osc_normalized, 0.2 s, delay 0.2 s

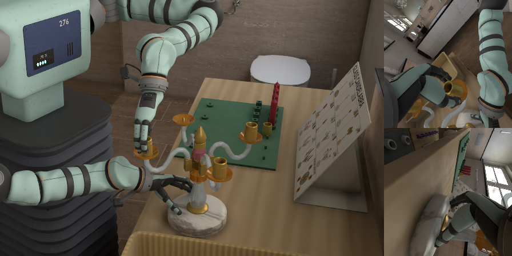R 468 35 36, 80 14 -59, -12 99 8, 80, tips 2 -6 103, 13 89 104, 3 85 105. L 423 -63 245, 1 3 -100, -44 90 2, 43, tips 13 -11 105, 20 -68 106, 6 -67 105. Base. Camera 1036 -834 818, -47 74 -48, 84 55 2

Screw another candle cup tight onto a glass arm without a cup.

[0.000, 0.000, 0.000, 0.000, 0.000, 0.000, -0.94, 0.000, 0.000, 0.000, 0.000, 0.000, 0.000, 0.000, 0.000, 0.000, 0.006, -0.003, 0.002, -0.002, -0.016, 0.638, 0.15, 0.001, -0.038, 0.000, 0.000, 0.032, 0.000, 0.000, 0.032, 0.000, 0.000, 0.000, 0.000]
